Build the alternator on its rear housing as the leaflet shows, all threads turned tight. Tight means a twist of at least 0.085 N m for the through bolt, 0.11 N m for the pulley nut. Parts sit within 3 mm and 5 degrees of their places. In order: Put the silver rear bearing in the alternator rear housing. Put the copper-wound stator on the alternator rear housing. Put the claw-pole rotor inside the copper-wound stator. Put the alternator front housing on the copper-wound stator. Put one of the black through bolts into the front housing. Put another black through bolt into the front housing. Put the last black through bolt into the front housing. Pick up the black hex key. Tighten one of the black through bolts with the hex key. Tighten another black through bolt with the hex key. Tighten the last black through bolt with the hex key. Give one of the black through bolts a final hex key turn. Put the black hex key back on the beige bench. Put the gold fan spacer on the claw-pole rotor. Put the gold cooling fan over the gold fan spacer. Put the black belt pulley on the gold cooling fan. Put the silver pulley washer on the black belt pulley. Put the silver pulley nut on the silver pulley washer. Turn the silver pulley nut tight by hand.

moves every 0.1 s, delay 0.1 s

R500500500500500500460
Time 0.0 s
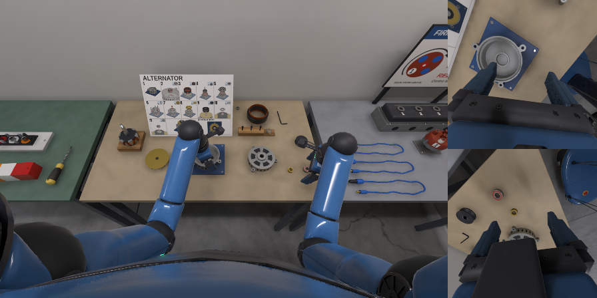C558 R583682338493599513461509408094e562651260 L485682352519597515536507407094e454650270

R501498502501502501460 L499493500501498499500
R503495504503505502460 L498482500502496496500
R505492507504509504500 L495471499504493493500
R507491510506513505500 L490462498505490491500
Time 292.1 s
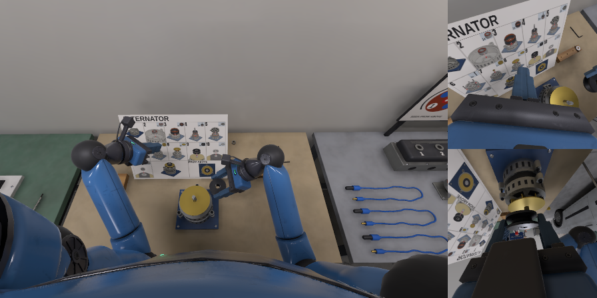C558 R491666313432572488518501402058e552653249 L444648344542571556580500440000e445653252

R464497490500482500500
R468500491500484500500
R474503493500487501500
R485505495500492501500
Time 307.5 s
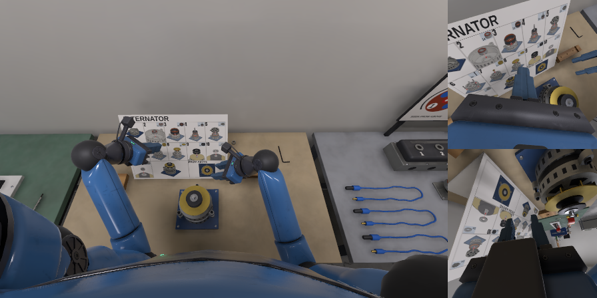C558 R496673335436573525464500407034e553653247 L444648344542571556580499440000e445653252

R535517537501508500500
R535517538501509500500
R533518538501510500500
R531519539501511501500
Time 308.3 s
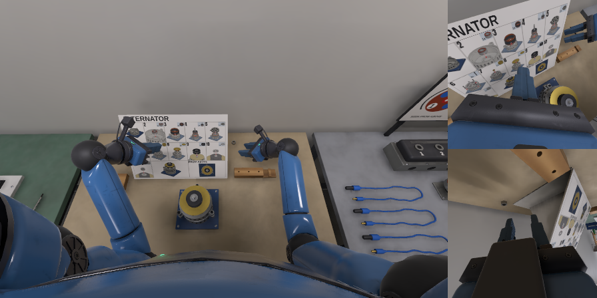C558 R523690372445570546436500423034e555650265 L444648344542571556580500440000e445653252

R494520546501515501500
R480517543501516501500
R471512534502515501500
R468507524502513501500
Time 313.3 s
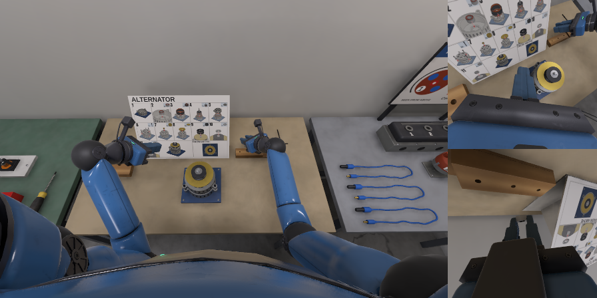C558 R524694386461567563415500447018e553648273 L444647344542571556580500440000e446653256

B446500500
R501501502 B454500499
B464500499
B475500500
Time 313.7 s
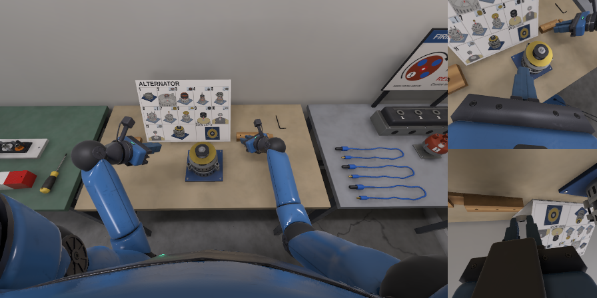C558 R524694386461567563415500447018e553648270 L444647344542571557580500440000e445653253

B488501501
hold
hold
hold
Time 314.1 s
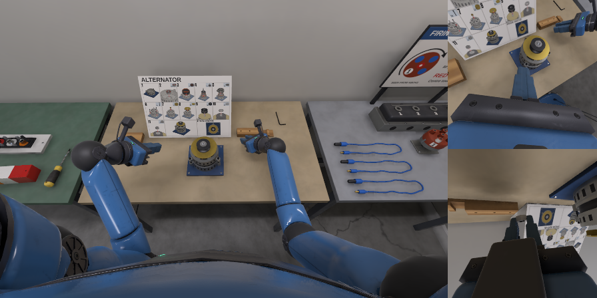C558 R524694385461567563415500447018e553648269 L444647344542571557580500440000e446653252

hold
hold
hold
hold
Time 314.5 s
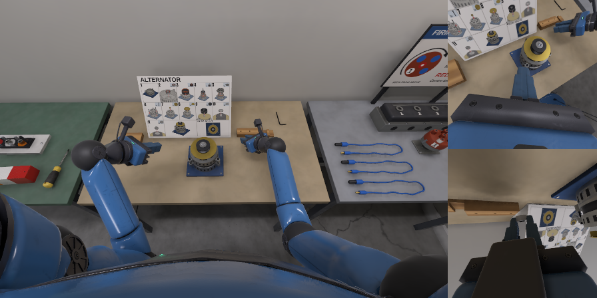C558 R524694385461567563415500447018e552648269 L444648344542571556580499440000e445653252

hold
hold
R491494498500496500500
R481485492500491500500
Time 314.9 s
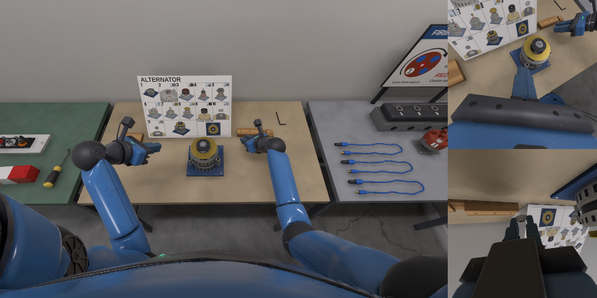C558 R522693384459567562417500445018e552648268 L444648343542571556580499440000e445653251

R472478488500487500500
R465474486500483500500
R461472486500481500500
R461472486499481500500
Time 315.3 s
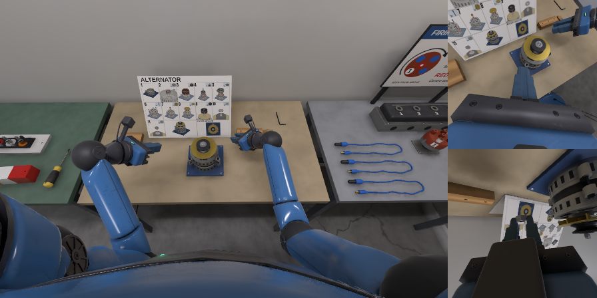C558 R510684380448567552430501429018e551648270 L444648344542571556580500440000e445653252

R460473485499481501500
R460474484500481501500
R460475483500482500500
R460476483500482500500
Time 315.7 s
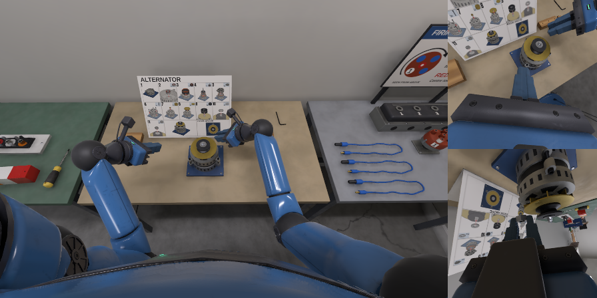C558 R492672373435567535453500412018e548646274 L444648344542571556580499440000e445653252

R463484485500483501500
R470494488499486500500
R482502492499491500500
R493506497
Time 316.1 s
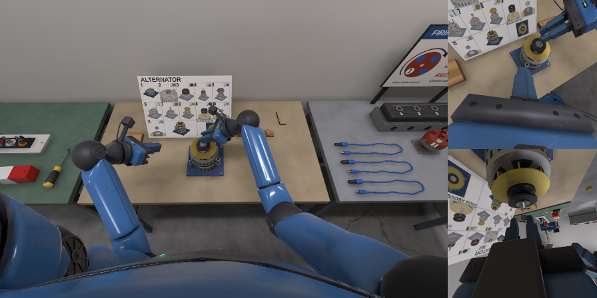C558 R477667367428568518475500403018e542642281 L444648344542571556580499440000e446653252

R499505499
R501502500
hold
R500500500
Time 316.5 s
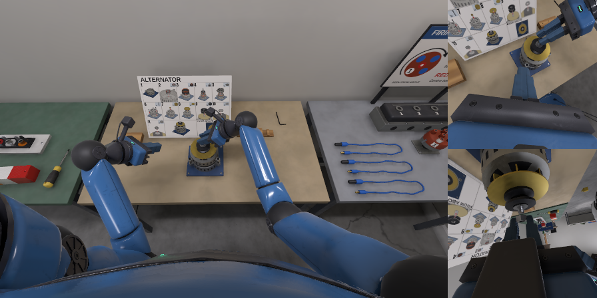C558 R476669367428567517476499403018e542642281 L444648344542571556580500440000e445653252

hold
hold
R501500499
R501500498501500500500
hold
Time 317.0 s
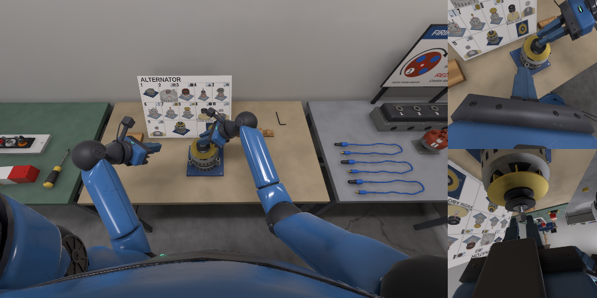C558 R476669366428567518476500403018e542642280 L444648344542571556580499440000e445653252

R501500499
R501502499
R500504500
R500505500
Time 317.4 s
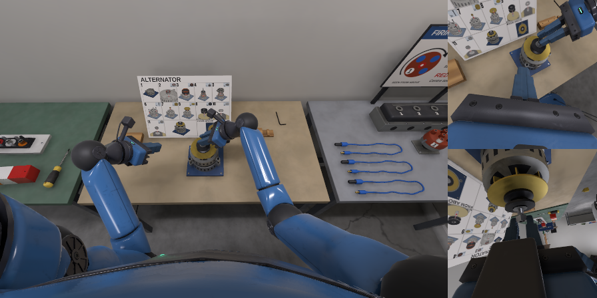C558 R477670366428567518476500403018e542643280 L444648344542571556580499440000e445653252

R500505500500501501500
R500503500500508501500
R501501501500515500500
R501501501500518499500
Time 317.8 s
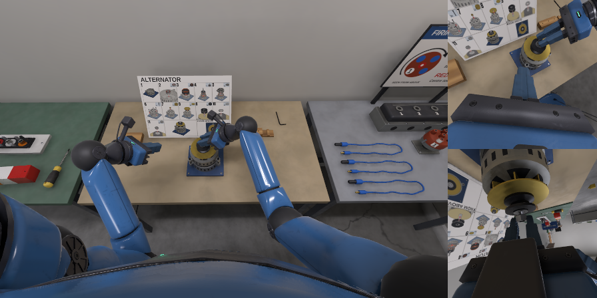C558 R476671366429567524468500405018e542644278 L444648344542571556580499440000e445653252

R501501501500519500500
R501501501500519500500
R501501501500517500500
R501501500500511500500
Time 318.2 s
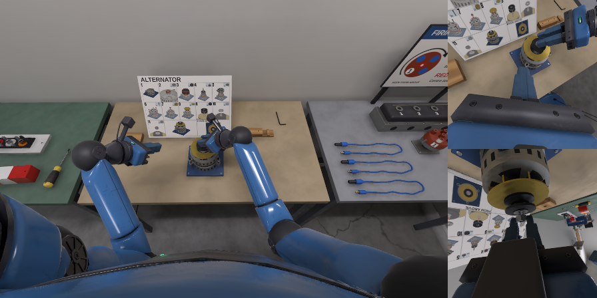C558 R477671367439567543443500418018e543647270 L444648344542571556580499440000e445653252

hold
hold
R501501500500500500514
hold
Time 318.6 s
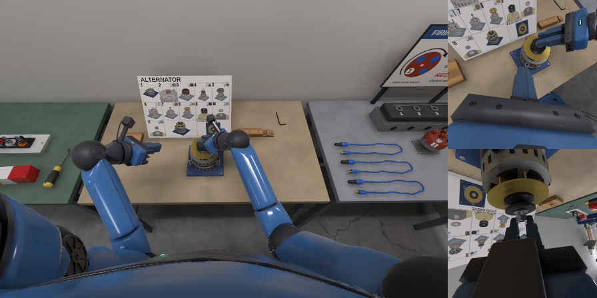C558 R477671367442566547437500422018e543648267 L444648344542571556580499440000e445653252

hold
R500499500
R500499500499500499500
R500500500497500497500
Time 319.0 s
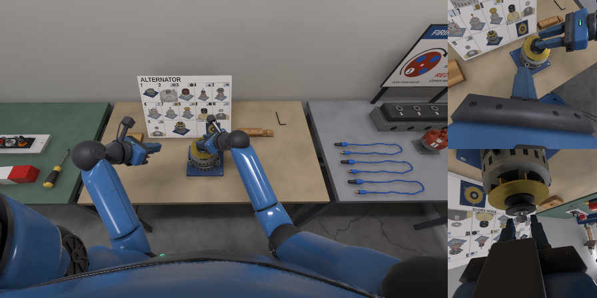C558 R477672367442567547437500422032e543648267 L444648344542571556580499440000e445653252

R500501500495500494500
R500502499492500490500
R500502499490500487500
R500502499489500486500
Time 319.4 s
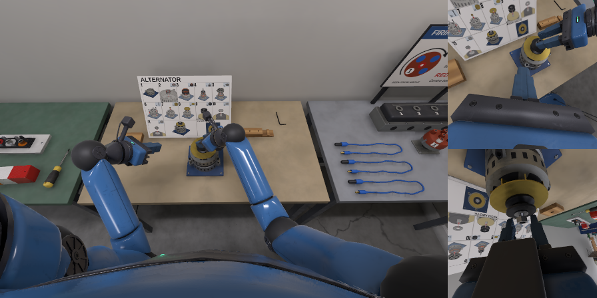C558 R477672367450577540437500422032e540646272 L444648344542571556580500440000e445653252

R501502500489500486500
R501501499489500486500
R501501499489500486500
R501501499489500486500
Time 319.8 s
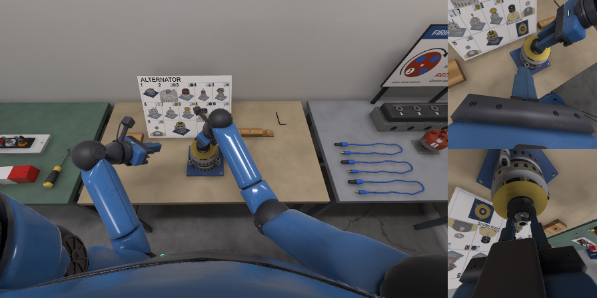C558 R478673366471593523437500422032e531638284 L444648344542571556580500440000e445653252

R501500498489500486500
R502500498489500486500
R502500499489500487500
R501499499491500489500
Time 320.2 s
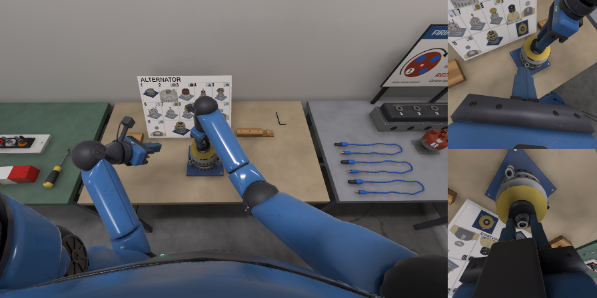C558 R478674366492599507437500422032e523628294 L444648344542571556580500440000e445653252

R501499499493496491500
R501499499497478495500
R500499499499458499500
R500500499500449500500
